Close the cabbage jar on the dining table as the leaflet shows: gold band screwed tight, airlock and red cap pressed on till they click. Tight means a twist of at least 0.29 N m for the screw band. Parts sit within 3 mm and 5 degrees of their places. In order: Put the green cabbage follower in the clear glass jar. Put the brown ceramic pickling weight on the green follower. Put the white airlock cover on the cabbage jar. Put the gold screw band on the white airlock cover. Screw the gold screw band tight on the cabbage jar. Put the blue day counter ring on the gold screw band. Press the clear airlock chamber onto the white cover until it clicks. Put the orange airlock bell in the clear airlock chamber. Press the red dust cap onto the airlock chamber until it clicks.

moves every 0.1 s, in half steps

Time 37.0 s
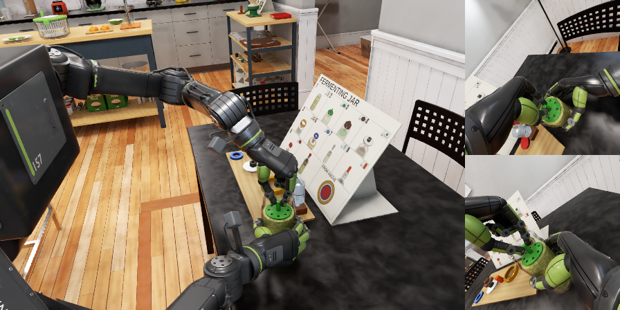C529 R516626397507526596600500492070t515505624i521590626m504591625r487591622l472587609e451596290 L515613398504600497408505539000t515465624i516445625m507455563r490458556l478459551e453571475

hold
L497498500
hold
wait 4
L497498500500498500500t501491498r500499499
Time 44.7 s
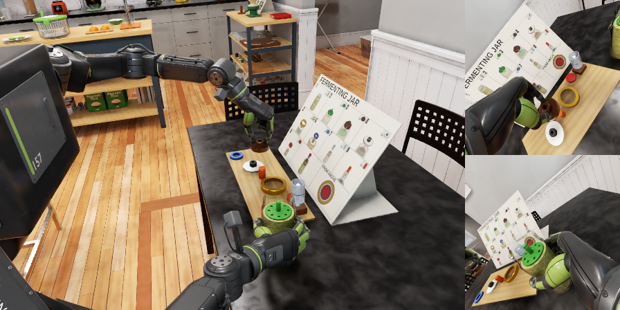C529 R516626397507526596600500493070t515505624i521590625m504591625r487591621l472587609e451596290 L511612470500600500402500522011t515472624i515438625m507455563r490457556l478458551e417560507

L504460402498508499500
Rt500513500 L502462400500508500500e549498478
L504462399500510500500
L504464399500510500500
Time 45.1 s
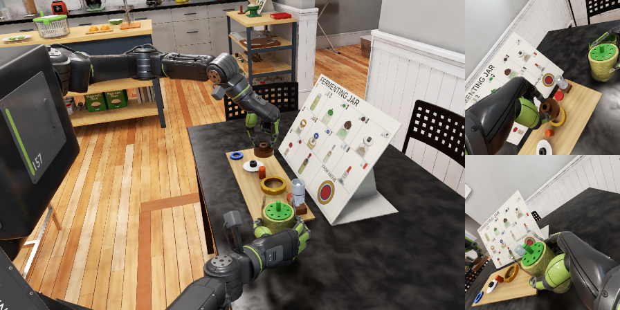C529 R516626397507526596600500493070t515505624i521590625m504591625r487591621l472587609e451596290 L512605449500600500404500528011t515472624i515438625m507455563r490457556l478458551e427561503

L504468399500510500500
L504468399500510500500
L502470398500510500500
L502472395500508500500
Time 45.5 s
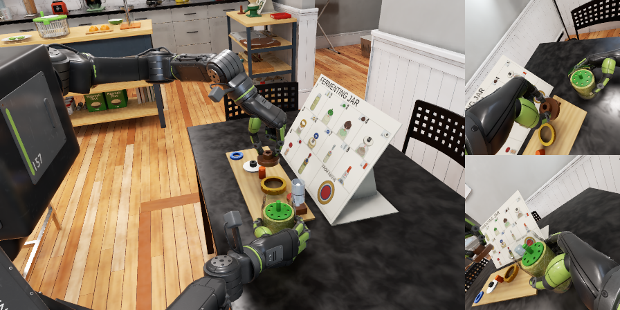C529 R516626397507526596600500493070t515505624i521590625m504591625r487591621l472587609e451595290 L513599427500600500406500535011t515472624i515438625m507455563r490457556l478458551e440562494

L503478396500508500500e562494445
L505484394500508500500
L504492402
L501502415498502499500
